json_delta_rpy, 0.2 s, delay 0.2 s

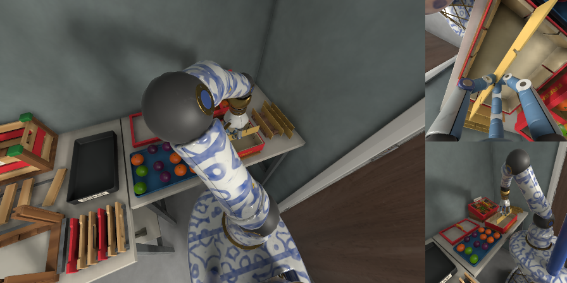R 386 -69 103, 0 -1 -100, 100 10 0, 0, tips 0 -8 146, 5 5 146, -5 5 145. Base. Head -16 56. Camera 8 132 672, 54 -15 -83, -27 -96 0

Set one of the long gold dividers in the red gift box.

{"arm": {"position": {"x": -0.4, "y": 0.0, "z": -5.2}, "grip": 0.26}}
